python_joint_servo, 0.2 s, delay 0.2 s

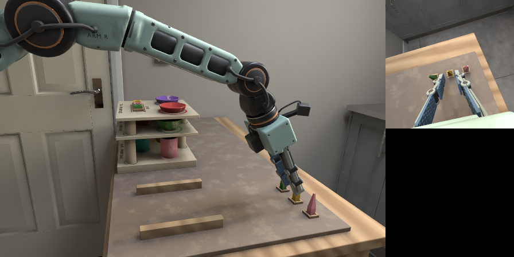R joints 14 59 15 53 -14 40 2, 825 -98 70, 49 -3 -87, -6 -100 0, 31. Torso joints 328. Base. Camera 434 -541 366, 29 91 -30, 95 -30 2
arm.servo_j([0.250, 1.026, 0.259, 0.917, -0.251, 0.705, 0.038])
arm.gripper.move(0.031)
torso.move(0.328)
base.move(0.000, 0.000, 0.000)

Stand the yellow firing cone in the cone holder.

arm.servo_j([0.234, 1.107, 0.254, 0.827, -0.253, 0.709, 0.030])
